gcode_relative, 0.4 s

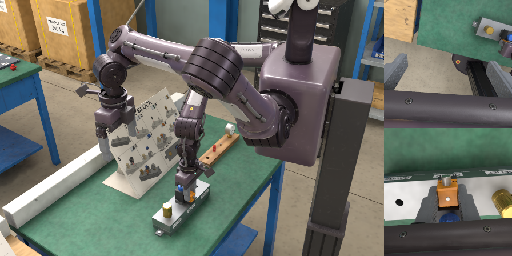R 357 77 93, 0 0 -100, 15 99 0, 26. L 428 343 469, 0 0 -100, 0 -100 0, 110. Base. Camera -108 1040 1064, 36 -76 -54, -91 -41 -2

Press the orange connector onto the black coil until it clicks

T1 G91 G1 X0.7 Y0.7 Z0.0 A0.0 B0.0 C0.0 S41.0
